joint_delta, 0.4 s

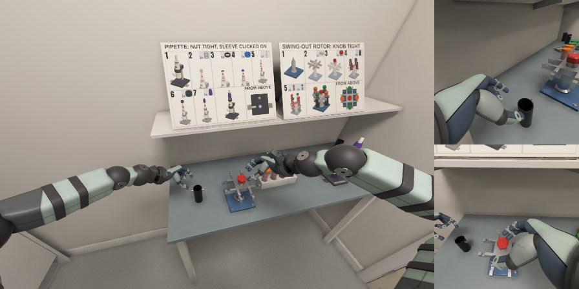R joints 134 74 67 126 54 -1 4, 478 -213 222, 11 70 -71, 93 -32 -17, 47, tips 12 10 104, 20 69 105, 5 69 106, -8 34 56. L joints 107 34 61 91 16 -11 -28, 572 13 125, -21 -61 -77, -94 34 -2, 33, tips 12 -8 105, 13 -71 105, 5 -37 62, -8 -34 56. Torso joints 640. Base. Head -12 35. Camera 141 -19 611, 80 -17 -58, -21 -98 0

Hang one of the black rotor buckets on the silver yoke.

R459698612529568523442501t500500500i501501500m500501499r500500499 L499500500499499500499500t500500500i499500500m500500501r500500500 T501 B500500500 E500501
